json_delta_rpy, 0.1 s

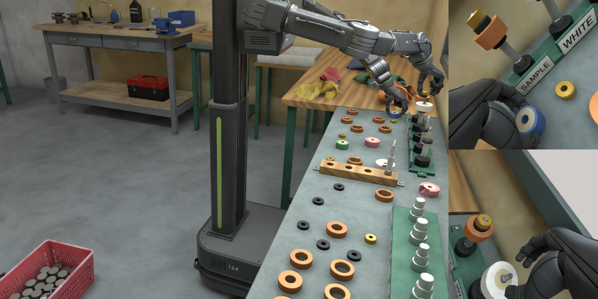R 611 144 162, 0 0 -100, 87 49 0, 33, tips 13 16 105, 20 61 106, 5 61 105, -8 33 56, -18 33 50. L 524 299 17, 0 0 -100, -100 9 0, 30, tips 13 -20 104, 20 -63 105, 5 -61 105, -8 -34 53, -18 -33 48. Base. Camera 442 -1351 563, -35 83 -43, 92 39 0

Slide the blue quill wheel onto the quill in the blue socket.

{"right": {"grip": 0.28, "thumb": {"thumb_x": 1.0, "thumb_y": 9.6, "thumb_z": -2.0}, "index": {"index_x": -1.0, "index_y": -4.8, "index_z": -1.0}, "middle": {"middle_x": 0.0, "middle_y": -4.1, "middle_z": -1.0}, "ring": {"ring_x": 0.0, "ring_y": 1.0, "ring_z": -2.1}, "little": {"little_x": -0.2, "little_y": 0.0, "little_z": -1.0}}, "left": {"grip": 0.19, "thumb": {"thumb_x": 0.0, "thumb_y": 4.7, "thumb_z": 1.9}, "index": {"index_x": 0.3, "index_y": -1.9, "index_z": 0.9}, "middle": {"middle_x": -0.9, "middle_y": -2.0, "middle_z": 0.9}}}
